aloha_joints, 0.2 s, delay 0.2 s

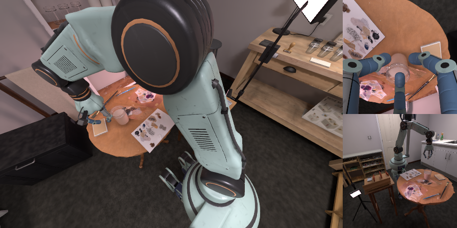R joints -22 14 92 -5 64 -1, 449 177 227, 1 -1 -100, 90 43 0, 32, tips 0 -24 146, 21 12 147, -21 12 147. Torso joints 166. Base. Head -45 55. Camera 31 158 665, 41 -40 -82, -71 -71 0
[-0.389, 0.250, 1.598, -0.090, 1.113, -0.020, 0.23, 0.000, -0.024, 0.146, 0.021, 0.012, 0.147, -0.021, 0.012, 0.147, 0.166, 0.000, 0.000, 0.000, -0.785, 0.961]

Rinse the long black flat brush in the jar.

[-0.390, 0.248, 1.601, -0.090, 1.112, -0.018, 0.23, 0.000, -0.024, 0.147, 0.021, 0.012, 0.147, -0.021, 0.012, 0.147, 0.166, 0.104, 0.000, 0.000, -0.783, 0.961]
